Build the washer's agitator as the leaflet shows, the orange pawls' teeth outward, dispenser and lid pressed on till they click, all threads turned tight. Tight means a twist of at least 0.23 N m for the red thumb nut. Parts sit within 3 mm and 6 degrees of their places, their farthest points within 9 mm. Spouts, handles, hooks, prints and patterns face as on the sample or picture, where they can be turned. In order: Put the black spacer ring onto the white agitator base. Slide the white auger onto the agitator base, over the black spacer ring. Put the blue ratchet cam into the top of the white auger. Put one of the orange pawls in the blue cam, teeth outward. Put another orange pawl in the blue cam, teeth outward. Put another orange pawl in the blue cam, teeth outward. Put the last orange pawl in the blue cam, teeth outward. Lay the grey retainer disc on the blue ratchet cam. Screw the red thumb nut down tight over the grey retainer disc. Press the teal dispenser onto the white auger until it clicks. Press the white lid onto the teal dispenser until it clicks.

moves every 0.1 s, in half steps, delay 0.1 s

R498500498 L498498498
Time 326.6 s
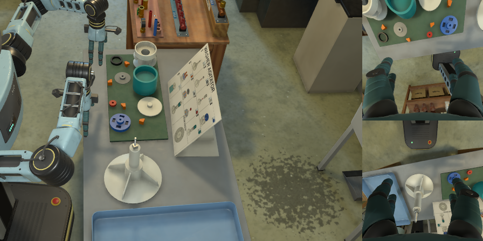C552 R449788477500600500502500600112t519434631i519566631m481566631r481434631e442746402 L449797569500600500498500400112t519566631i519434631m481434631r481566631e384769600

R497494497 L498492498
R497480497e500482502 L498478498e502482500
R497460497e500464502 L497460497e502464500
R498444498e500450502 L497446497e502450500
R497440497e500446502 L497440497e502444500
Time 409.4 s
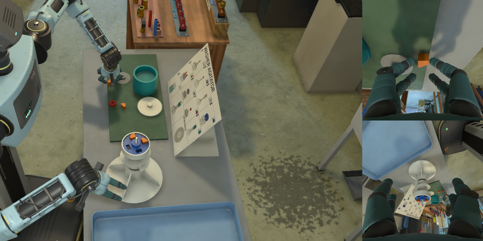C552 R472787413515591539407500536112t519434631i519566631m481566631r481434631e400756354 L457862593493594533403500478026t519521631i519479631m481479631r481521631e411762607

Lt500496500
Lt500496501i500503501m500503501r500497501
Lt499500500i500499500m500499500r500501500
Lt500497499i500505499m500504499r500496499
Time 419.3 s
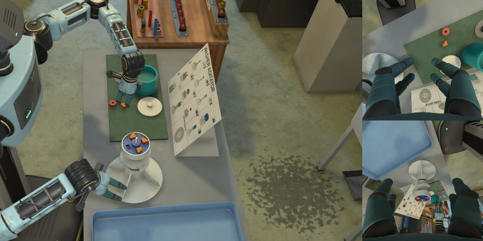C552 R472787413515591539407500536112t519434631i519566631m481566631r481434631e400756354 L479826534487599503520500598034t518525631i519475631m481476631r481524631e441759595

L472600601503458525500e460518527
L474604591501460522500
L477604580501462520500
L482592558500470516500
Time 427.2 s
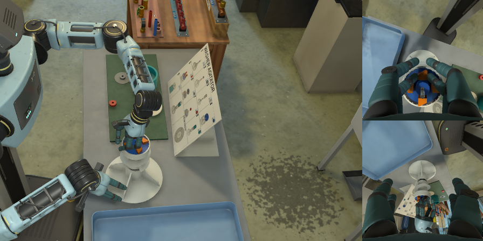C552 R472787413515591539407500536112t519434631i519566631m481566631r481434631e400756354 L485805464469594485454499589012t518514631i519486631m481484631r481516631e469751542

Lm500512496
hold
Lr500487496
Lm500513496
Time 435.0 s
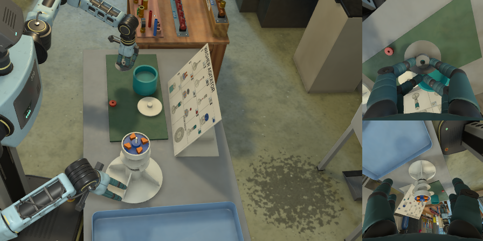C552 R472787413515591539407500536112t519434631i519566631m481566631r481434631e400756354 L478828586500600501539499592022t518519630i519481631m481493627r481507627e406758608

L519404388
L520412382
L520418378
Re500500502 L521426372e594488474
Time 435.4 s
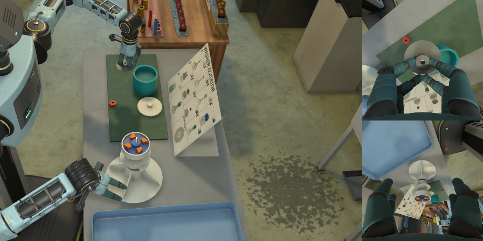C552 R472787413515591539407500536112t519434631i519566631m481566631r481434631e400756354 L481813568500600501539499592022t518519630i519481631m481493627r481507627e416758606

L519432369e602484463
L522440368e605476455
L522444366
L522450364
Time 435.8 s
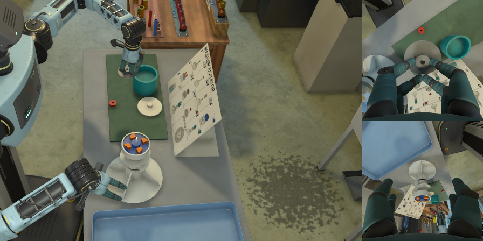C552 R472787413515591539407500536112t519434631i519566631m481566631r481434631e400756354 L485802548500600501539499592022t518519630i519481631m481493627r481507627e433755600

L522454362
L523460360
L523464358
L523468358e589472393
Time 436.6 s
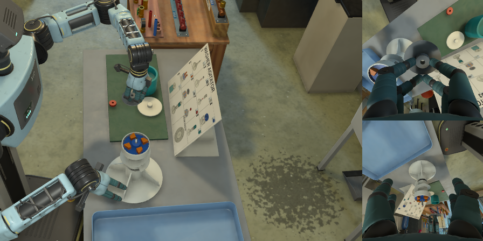C552 R472787413515591539407500536112t519434631i519566631m481566631r481434631e400756354 L493791502499600501539499592022t518519630i519481631m481493627r481507627e462747568

L523494356e540488364
L522502362e530492363
L521512372e517494373
L517522399e509506398
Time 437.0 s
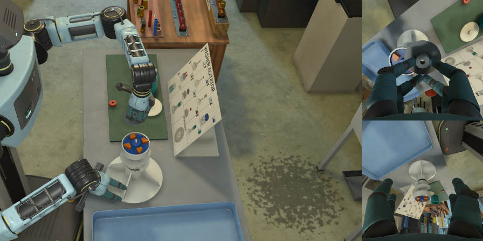C552 R472787413515591539407500536112t519434631i519566631m481566631r481434631e400756354 L497790479499600501539499592022t518519630i519481631m481493627r481507627e468745546

L513528429e504510428
L507522463
hold
hold
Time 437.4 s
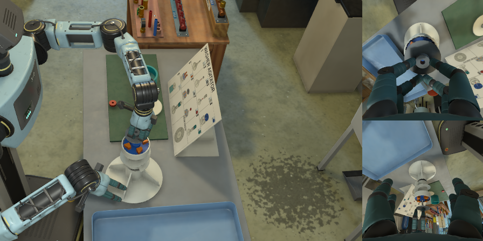C552 R472787413515591539407500536112t519434631i519566631m481566631r481434631e400756354 L499794467499600501539500592022t518519630i519481631m481493627r481507627e468746537

L500500502
Li500516494
hold
L500504502
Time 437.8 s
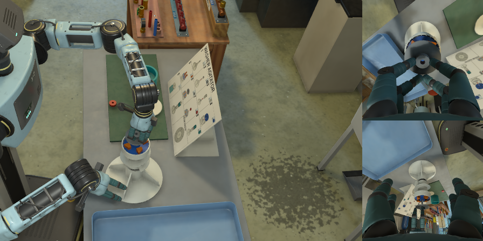C552 R472787413515591539407500536112t519434631i519566631m481566631r481434631e400756354 L499794467500600500539500592022t518519630i519481631m481493627r481507627e468747537

L499512504498500500500
L499520504
L499526504
L499528504
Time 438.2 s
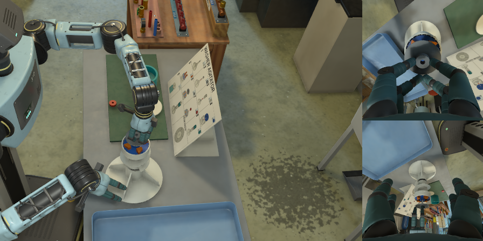C552 R472787413515591539407500536112t519434631i519566631m481566631r481434631e400756354 L499796467500600500539500592022t518519630i519481630m481493627r481507627e468748537

L497528504
L497528504
L497528504
L498522502
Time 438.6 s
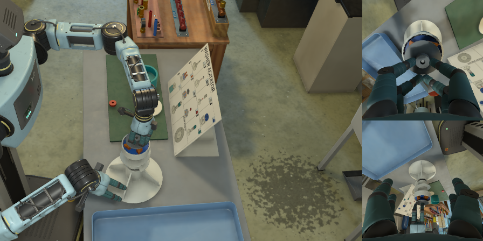C552 R472787413515591539407500536112t519434631i519566631m481566631r481434631e400756354 L499801467500600500539501592022t518519630i519481630m481493627r481507627e469750538

L498514502
hold
hold
hold
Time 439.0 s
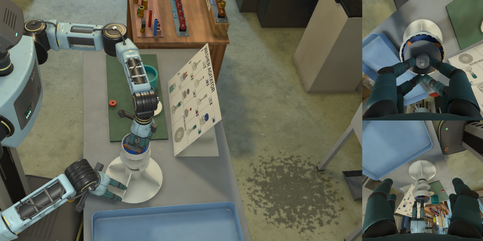C552 R472787413515591539407500536112t519434631i519566631m481566631r481434631e400756354 L499803467500600500539500592024t518520631i519480631m481493627r481507627e469751538

hold
Lt500493498i500512496m500502499
Lt500498500i500504499m500501500r500499500
Lt500501500i500499500m500499500r500501500
Lt500503500i500497500m500497500r500503500
Lt500505500i500495500m500495500r500505500
Lt500511500i500489500m500484503r500516503
Lt500512500i500488500m500483503r500517503
Lt500511500i500489500m500485503r500515503
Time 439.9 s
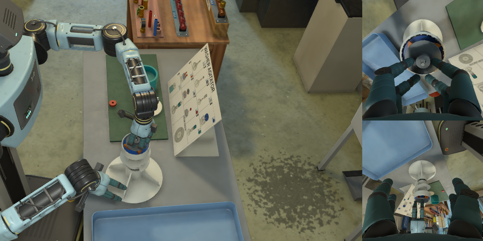C552 R472787413515591539407500536112t519434631i519566631m481566631r481434631e400756354 L499803467500600500539501592041t518529631i519472631m481481629r481519629e469751538

Lt500507500i500492500m500490502r500509502
Lr500505501
Lt500499500i500502500m500500501r500500501
Lt500493500i500511499m500508499r500492499
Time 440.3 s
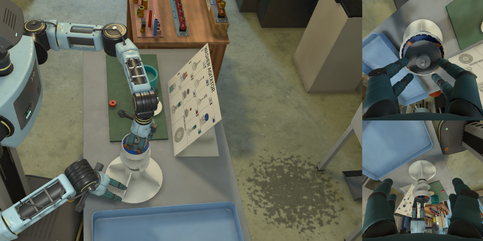C552 R472787413515591539407500536112t519434631i519566631m481566631r481434631e400756354 L500804467500600500539501592054t518535631i519465631m481472631r481528631e469751538

Lt500488498i500518497m500515496r500485496
Lt500488498i500519496m500517495r500483495
L497496504t500494499i500514497m500510497r500491497
L497482506t500495500i500508499m500505500r500495500
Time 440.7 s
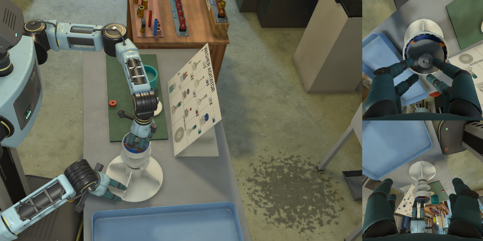C552 R472787413515591539407500536112t519434631i519566631m481566631r481434631e400756354 L500804467500600500539500592027t518524629i519481628m481488627r481512627e469751538

L495466507t500504502i500498503m500491504r500509504
L489454519t500501501i500498502m500496503r500503503
L483452538t500496500i500504500m500503500r500497500
L473468569t500489497i500513495m500512495r500488495
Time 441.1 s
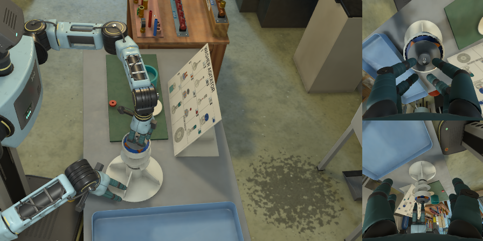C552 R472787413515591539407500536112t519434631i519566631m481566631r481434631e400756354 L498798469500600499539501592027t518524630i519481630m481485630r481515630e469749540

L463490598t500497500i500498501m500494501r500506501e489494597
L454514617t500501501e480504618
L451532625
L449546626
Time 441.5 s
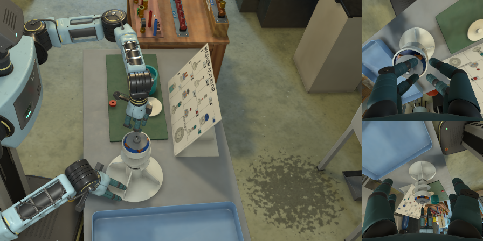C552 R472787413515591539407500536112t519434631i519566631m481566631r481434631e400756354 L493798486501600499539501592024t518521631i519481630m481481630r481519630e466749558

L449554624
L449560622
L450564620
L452568619
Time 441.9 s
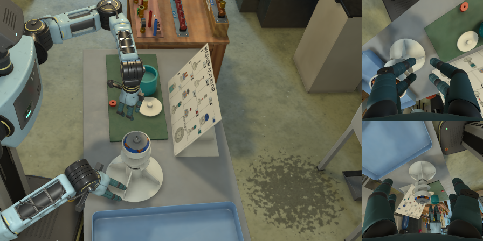C552 R472787413515591539407500536112t519434631i519566631m481566631r481434631e400756354 L485807505501600499539501592025t518521631i519480631m481479631r481521631e458754577

L452570619
L452574617e416522586
L452576615
L453578611
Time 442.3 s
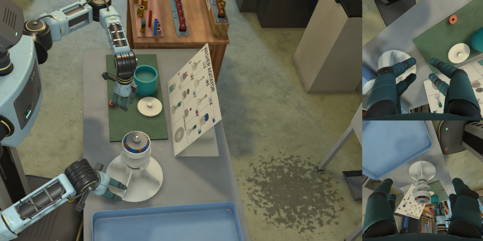C552 R472787413515591539407500536112t519434631i519566631m481566631r481434631e400756354 L478819524500600499539501592026t518521631i519480631m481479631r481521631e444758593

L456580607
L458582605
L458586603
L459590599
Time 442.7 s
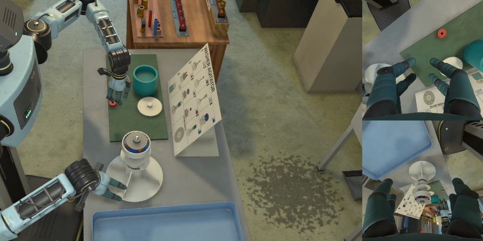C552 R472787413515591539407500536112t519434631i519566631m481566631r481434631e400756354 L471832541500600499539501592026t518521631i519480631m481479631r481521631e428761602

L459596595
L464600586
L470600575
L477588555
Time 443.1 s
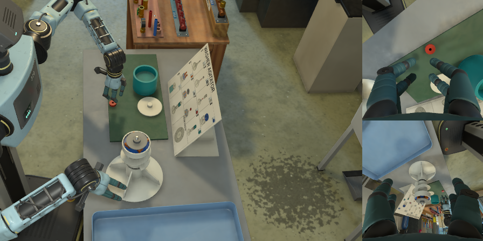C552 R472787413515591539407500536112t519434631i519566631m481566631r481434631e400756354 L466848555500600499539501592026t518521631i519480631m481479631r481521631e417762606

L483570534
L492542517
L495520505
hold
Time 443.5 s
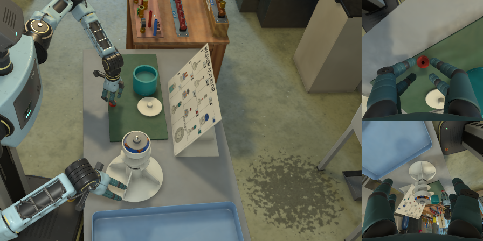C552 R472787413515591539407500536112t519434631i519566631m481566631r481434631e400756354 L464857559500600499539501592026t518521631i519480631m481479631r481521631e417763606

hold
hold
L498512500
L498524500
L498534500502502500500
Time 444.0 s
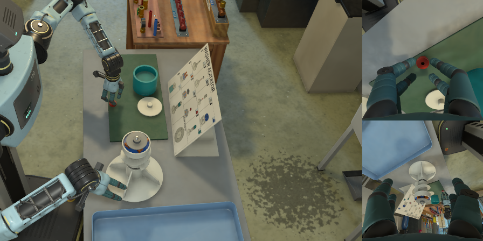C552 R472787413515591539407500536112t519434631i519566631m481566631r481434631e400756354 L464858559500600500539500592026t518521631i519480631m481479631r481521631e418764606

L498538502
L498536500
L498530500500500498500
L498520500
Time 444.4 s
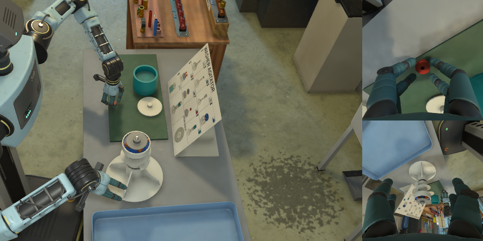C552 R472787413515591539407500536112t519434631i519566631m481566631r481434631e400756354 L464864559499600500539500592026t518521631i519480631m481479631r481521631e421766604

hold
hold
Lt500495500i500504500m500504500r500496500
Lt500491500
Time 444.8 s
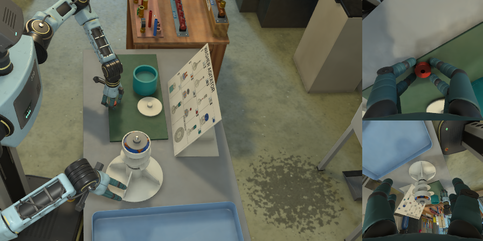C552 R472787413515591539407500536112t519434631i519566631m481566631r481434631e400756354 L464866559500600500539500592025t518521631i519480631m481479631r481521631e421766604

Lt500496500r500496500
Lt500496500i500504500m500504500r500496500
Lt500497500i500504500m500504500r500496500
Li500504500r500496500
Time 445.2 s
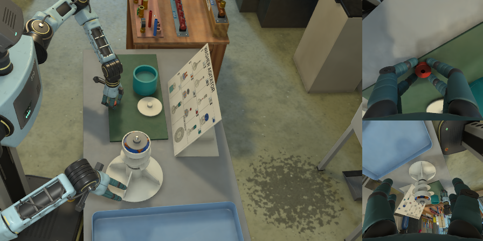C552 R472787413515591539407500536112t519434631i519566631m481566631r481434631e400756354 L464866559500600500539500592014t518515631i519484631m481483631r481516631e421766604

Lm500504500r500496500
Lm500502500r500498500
Lt500496499i500507498m500506498r500494498
Lt500493497i500512495m500510496r500490496
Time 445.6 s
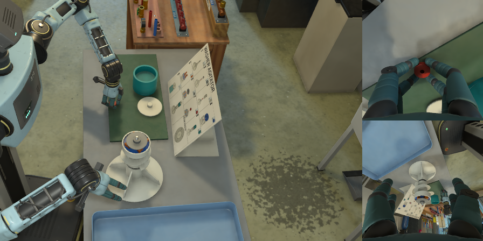C552 R472787413515591539407500536112t519434631i519566631m481566631r481434631e400756354 L464866559500600500539500592011t518512631i519485631m481486631r481513631e421766604

Lt500493497i500514494m500511495r500489495
Lm500509496
Li500512495
Lt500499499i500508497m500504498r500496498
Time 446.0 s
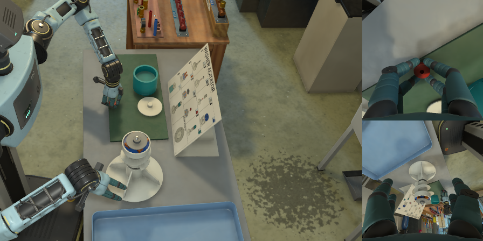C552 R472787413515591539407500536112t519434631i519566631m481566631r481434631e400756354 L464866559500600500539500592006t519509629i519487630m481489629r481510630e421766604

hold
Lr500495498
Li500507497m500504499
L498490500
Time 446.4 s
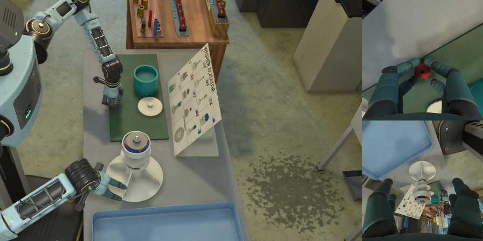C552 R472787413515591539407500536112t519434631i519566631m481566631r481434631e400756354 L464866559500600500539500592007t519510629i519487630m481489629r481511630e421766604

L498474498500498500500
L504450486500484500500i500506498
L511426465500458500500
L518408444500430500500
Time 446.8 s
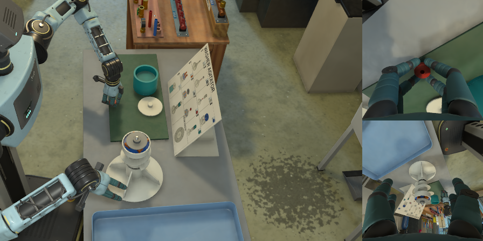C552 R472787413515591539407500536112t519434631i519566631m481566631r481434631e400756354 L464861558500600500535500594006t519510629i519488630m481489630r481511630e420765605

L524400428500410500500t500496499i500508497m500505498r500493497
L529398417500398500500i500509497m500506498r500492497e548490486
L530402409500394500500t500495498i500510496m500508497r500490496
L531404405500392500500
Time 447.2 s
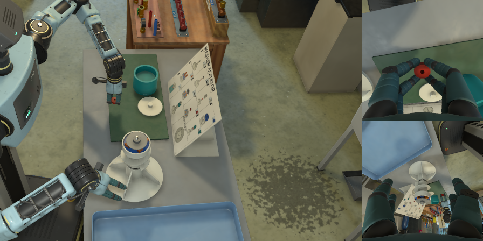C552 R472787413515591539407500536112t519434631i519566631m481566631r481434631e400756354 L468846547500600500488500599006t519510629i519488630m481489629r481511630e426763603

L531406403498390500500t500495498i500511496r500490496
L531406403498390500500
L531408401498390500500
L533410402498392500500e587480437
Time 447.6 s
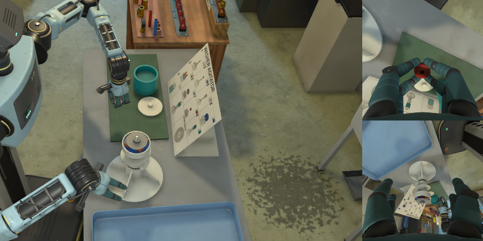C552 R472787413515591539407500536112t519434631i519566631m481566631r481434631e400756354 L474831532500600500433500575005t519509629i519488630m481490629r481511629e439762596

L534412400498392500500e586472431
L534414398498392500500
L532416397500390500500
L534418396500390498500
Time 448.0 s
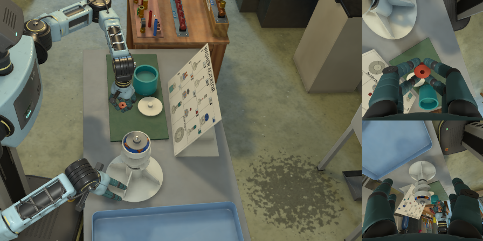C552 R472787413515591539407500536112t519434631i519566631m481566631r481434631e400756354 L480817516500600500403500524005t519509629i519488630m481490629r481511629e452758585

L534418396498390498500
L534420394498392498500
L534424394498392498500e550460398
L535428390498392498500
